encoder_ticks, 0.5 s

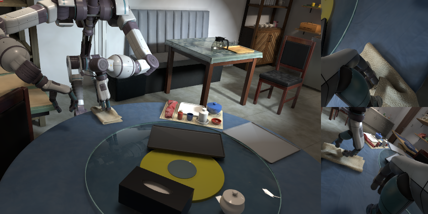R joints 95 60 -87 79 129 -59 -77, 742 -350 140, 3 14 -99, 20 97 15, 36, tips 21 30 153, 30 86 154, 6 86 154. L joints 71 13 -68 98 33 -108 60, 596 -95 51, -39 23 -89, -91 2 41, 28, tips 22 -33 153, 30 -82 154, 6 -81 154. Torso joints 483. Base. Camera 2048 -608 794, -76 48 -43, 49 86 9
3128,2729,1062,2945,3516,1380,1171,36,21,30,153,30,86,154,6,86,154,2852,2192,1272,3162,2424,821,2733,28,22,-33,153,30,-82,154,6,-81,154,483,0,0,2048

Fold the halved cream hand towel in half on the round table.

3129,2729,1063,2946,3516,1380,1172,36,21,30,153,30,86,154,6,86,154,2858,2191,1266,3150,2427,832,2733,15,22,-39,153,30,-74,154,6,-74,155,483,0,0,2048
